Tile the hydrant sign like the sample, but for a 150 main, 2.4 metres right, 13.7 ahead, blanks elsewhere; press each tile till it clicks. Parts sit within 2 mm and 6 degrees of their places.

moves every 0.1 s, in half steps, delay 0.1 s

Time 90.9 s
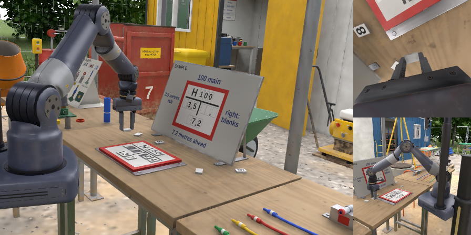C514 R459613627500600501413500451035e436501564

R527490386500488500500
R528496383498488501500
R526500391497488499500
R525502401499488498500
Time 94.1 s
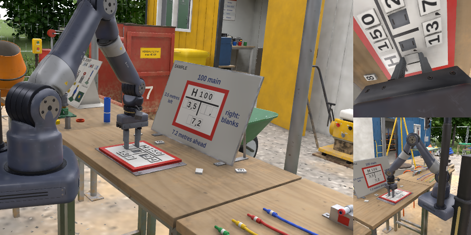C514 R467620593500600500420500440044e442492551

hold
hold
hold
R501482497
R501466502
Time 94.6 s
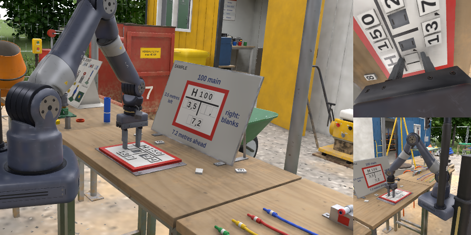C514 R467619593500600500420500440045e442491550

R500462519500496500500
R499468540500490500500
R502478569500482500500
R503486594500476500500
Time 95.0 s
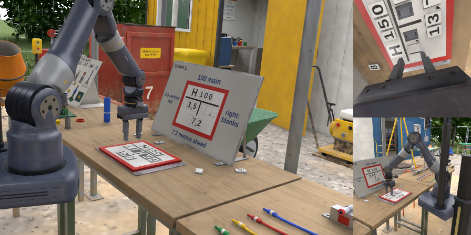C514 R467612602500600500424500435045e440491551

R502492608500472500500
R502496608500472500500
R503498610502472499500
R502500608503472501500
